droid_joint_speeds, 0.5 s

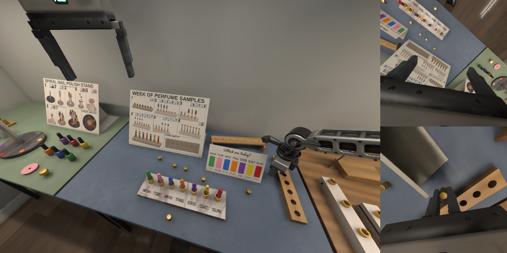R joints 89 77 -122 102 -98 57 -10, 359 -412 41, 1 0 -100, 61 -79 0, 15. L joints 128 29 -96 83 -58 106 -124, 431 130 462, 0 0 -100, 0 100 0, 110. Torso joints 445. Base. Camera 124 -13 547, 76 -12 -64, -16 -99 0

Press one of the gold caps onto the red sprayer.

[0.12, 0.18, 0.14, 0.61, -0.16, 0.36, 0.46, 1.00, 0.00, 0.00, 0.00, -0.01, 0.00, 0.00, 0.00, 0.00, 0.000, 0.000, 0.000, 0.000]
